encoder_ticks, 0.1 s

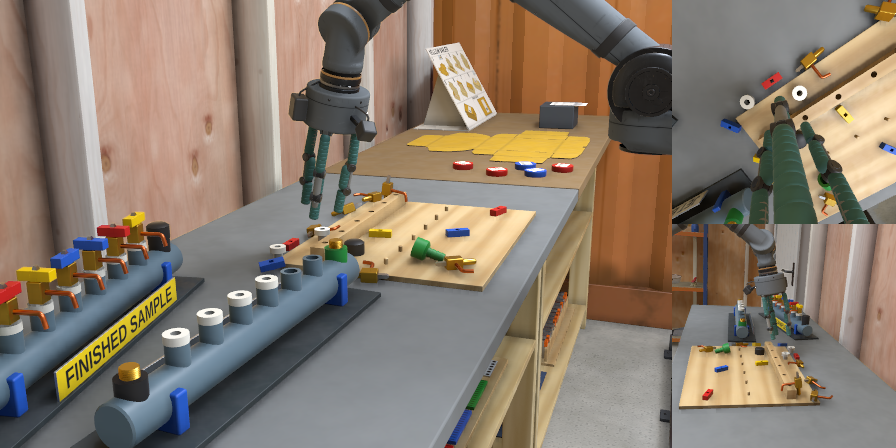R joints 17 -15 43 82 -19 49 -21, 710 -86 88, 23 -8 -97, 16 -98 11, 50. Torso joints 731. Base. Camera 179 1049 397, 39 -88 -27, -92 -40 -2
2243,1879,2533,2977,1834,2611,1808,50,731,0,0,2048

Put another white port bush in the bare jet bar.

2273,1888,2557,2963,1851,2571,1762,50,731,0,0,2048
